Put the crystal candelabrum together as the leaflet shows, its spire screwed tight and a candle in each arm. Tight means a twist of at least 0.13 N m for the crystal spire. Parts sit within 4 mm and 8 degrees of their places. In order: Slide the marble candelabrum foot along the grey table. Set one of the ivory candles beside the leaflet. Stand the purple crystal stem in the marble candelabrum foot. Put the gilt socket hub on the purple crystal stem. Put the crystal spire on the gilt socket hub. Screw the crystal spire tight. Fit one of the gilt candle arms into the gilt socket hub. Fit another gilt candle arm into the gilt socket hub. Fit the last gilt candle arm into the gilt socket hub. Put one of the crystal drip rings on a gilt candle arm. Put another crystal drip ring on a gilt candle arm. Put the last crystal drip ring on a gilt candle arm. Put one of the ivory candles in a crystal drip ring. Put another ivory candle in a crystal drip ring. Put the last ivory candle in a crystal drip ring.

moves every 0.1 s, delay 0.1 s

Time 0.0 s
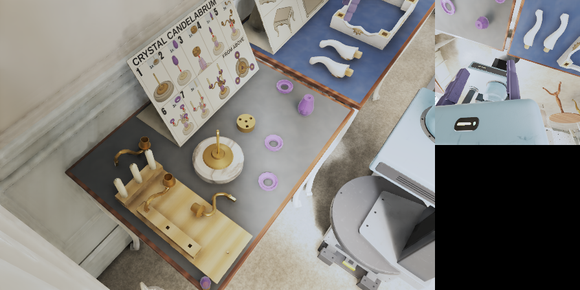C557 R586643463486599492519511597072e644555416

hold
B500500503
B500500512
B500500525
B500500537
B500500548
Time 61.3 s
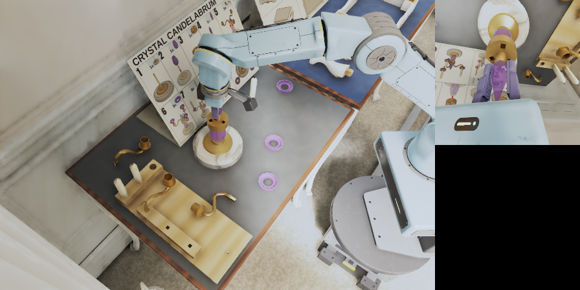C557 R497676394500600500455500411023e579619393

R498501504499555500500
R498501504499554500500
R499501505499554500500
R500501505499554500500
R501501505499554500500e502499497
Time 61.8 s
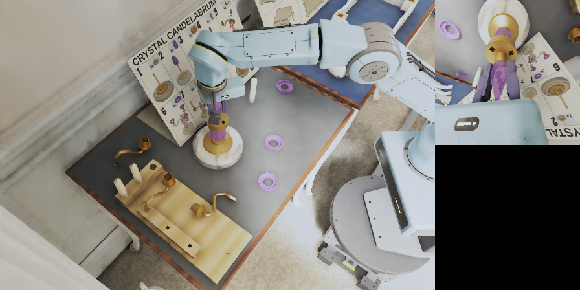C557 R496676397500600500402500482023e577621390

R502501504499548500500e502497498
R502501503499536500500e502498497
R502501501499523500500
R501501500
R501501500499502501500
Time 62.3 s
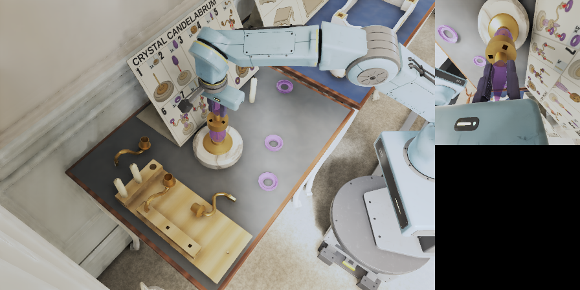C557 R496676399500600500418500557023e577621388

hold
hold
R500501499
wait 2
R500501499500500500510
hold
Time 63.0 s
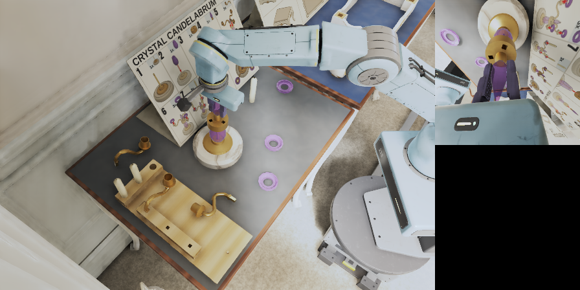C557 R496676399500600500418500558024e577621388

hold
hold
R500501499499493500500
R497501499499482500500
R496501497500469500500
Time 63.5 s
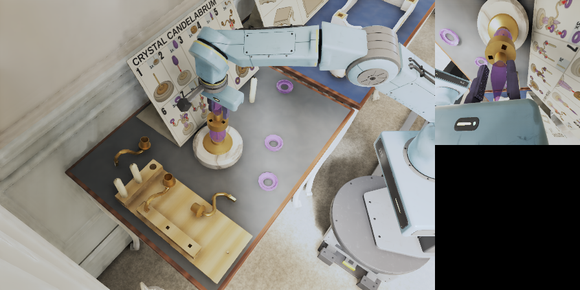C557 R496676399500600500414500552034e577622388

R497500495500457500500
R499499494500449501500
R501500494500446501500
R502500493500445500500
R503500494501447500500
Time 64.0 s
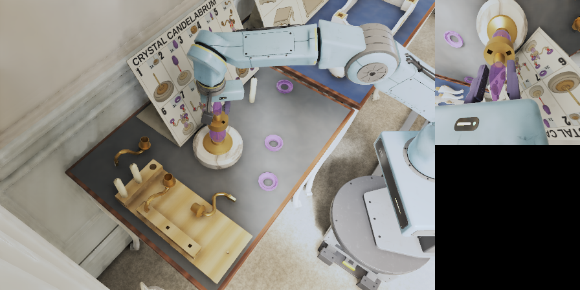C557 R495676396499600499406499467034e577621391

R504500494501447500500
R506500495500447500500
R507500497500446500500
R507500498500446500500
R507500499500446501500
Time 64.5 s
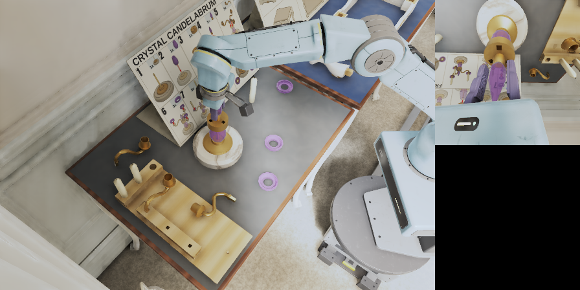C557 R498676393500600500469500405034e579619394

R507501501500447500500e506494514
R507499503500447500500e506495515
R506499504500448500500e505496514
R505500504500448501500
R504500506500448501500
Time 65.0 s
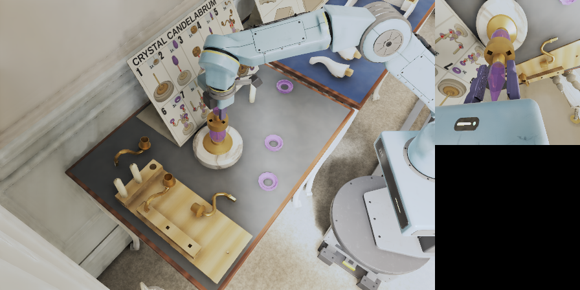C557 R501676394500600500564500423034e582616401

R503500506500449500500
R502500507500449500500
R500501507500450500500
R499500507500451500500
R498500506500451500500e498508515
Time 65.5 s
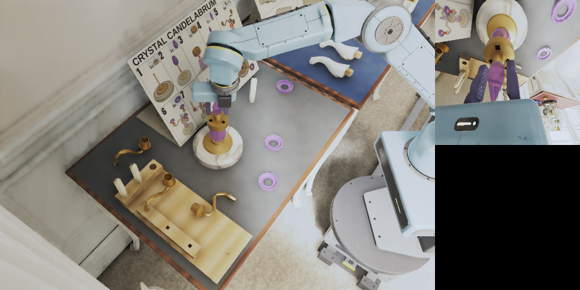C557 R503676398500600499598500520034e583616408

R496500505500450501500e495515523
R495500505500451501500e493520526
R495499503500460500500e493517518
R496500501500471500500e494510507
R497500499500484500500e497505500
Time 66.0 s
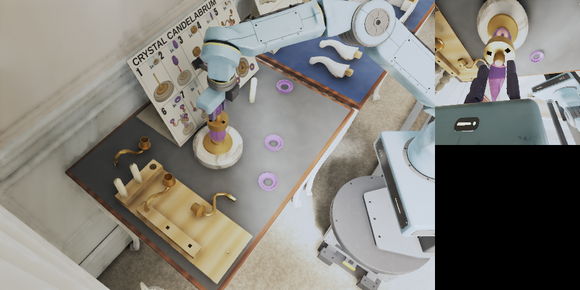C557 R501676400499600500550501587034e581624418

R499501498500495500466
hold
hold
hold
hold
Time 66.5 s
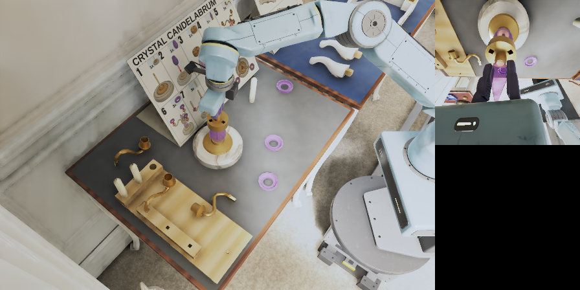C557 R500676400499600500542501591024e580624417

hold
hold
hold
R501500499500511500500
R502500498500524500500
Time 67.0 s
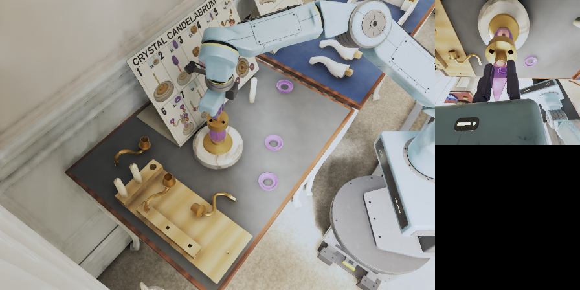C557 R500676400499600500544501590024e580624417

R503500497500537499500e504489489
R503501496500546499500e506483478
R503501496500549499500e506483474
R502500495500550500500e504489480
R501500495500550500500e502494487
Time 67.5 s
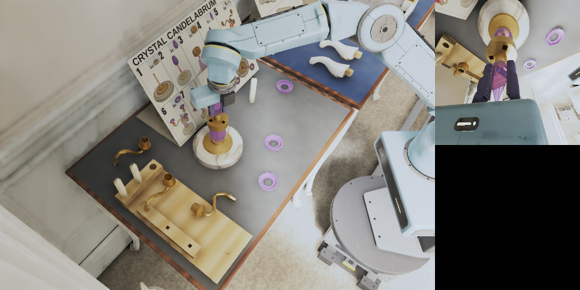C557 R502676398499600500597501523024e583617408

R501500495500550499500
R500500495499551499500
R499500495499552500500
R498500496500552500500
R497501496500553499500
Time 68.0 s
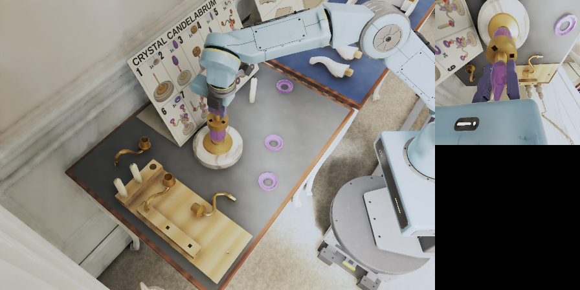C557 R501676395499600500575501434024e582616402

R497501497499554499500
R496501498499554500500
R496501499499555500500
R496501500499554499500
R496501501499554499500
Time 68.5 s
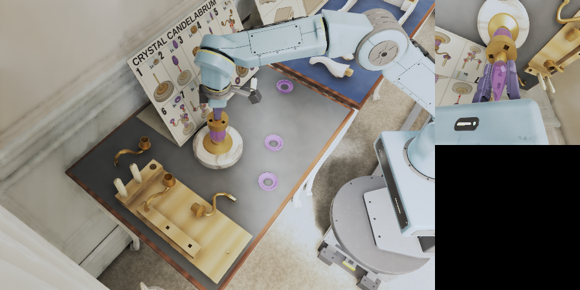C557 R498676394499600500482500402024e580618395

R497501502499554500500
R497501503499554500500
R498501504499554500500
R499501504499554500500e498503498
R499501504499554500500e498502498
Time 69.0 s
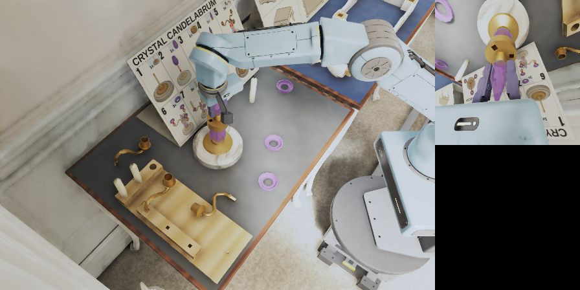C557 R496676396500600501407500464023e578621391

R500501505499555500500
R501501505499554500500
R502501504499548500500
R502501503499536500500
R501501501499523501500
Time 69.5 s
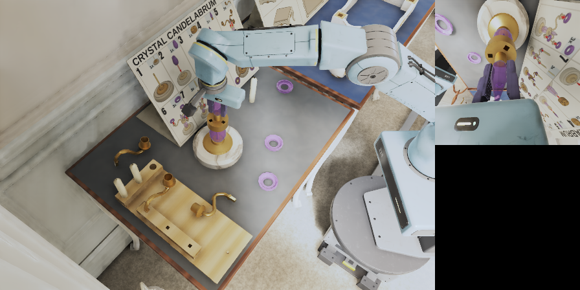C557 R496676399500600501411500546023e577621389

R501501500
hold
hold
R500501499499500500510
hold
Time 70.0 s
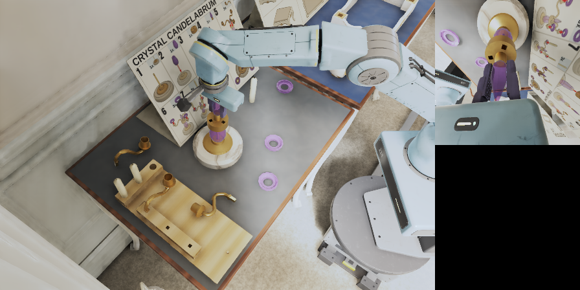C557 R497676399500600500419500559026e577621388

hold
hold
R499500499500493501500
R497500499500482500500
R496500498500469500500
